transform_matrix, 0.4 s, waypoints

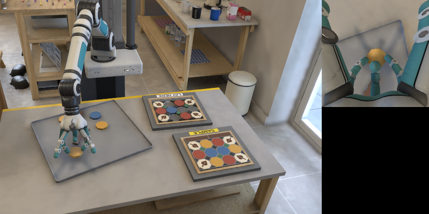R 751 -200 69, 40 -1 -91, -76 -56 -33, 99, tips 0 -119 127, 111 -36 130, 22 24 150, 12 -17 93, -29 -5 148. Base. Camera 1738 -170 969, -78 25 -58, 27 96 6
matrix: 0.509 -0.760 0.405 0.751 -0.827 -0.561 -0.014 -0.200 0.238 -0.328 -0.914 0.069; gripper: 0.099; thumb: 0.000 -0.119 0.127; index: 0.111 -0.036 0.130; middle: 0.022 0.024 0.150; ring: 0.012 -0.017 0.093; little: -0.029 -0.005 0.148
base: 0.000 0.000 0.000

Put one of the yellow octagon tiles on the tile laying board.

matrix: 0.652 -0.644 0.400 0.701 -0.720 -0.691 0.062 -0.061 0.237 -0.329 -0.914 0.077; gripper: 0.084; thumb: 0.000 -0.118 0.127; index: 0.112 -0.036 0.129; middle: 0.011 0.016 0.145; little: -0.015 0.001 0.141
